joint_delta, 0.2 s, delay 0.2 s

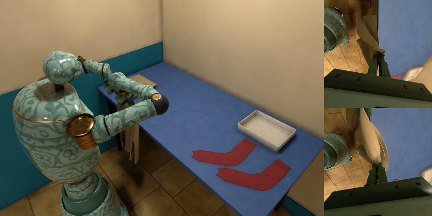R joints 108 22 -87 124 120 -114 48, 404 -43 1047, 32 1 -95, 95 1 32, 5. L joints 90 37 -72 131 114 -114 25, 408 86 1037, 29 -20 -94, 92 -20 33, 8. Torso joints 308. Base. Camera -76 -927 1778, 49 63 -61, 77 -64 -4

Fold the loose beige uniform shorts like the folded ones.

R395512481481409522459495 L406489482460422520425496 B500500500
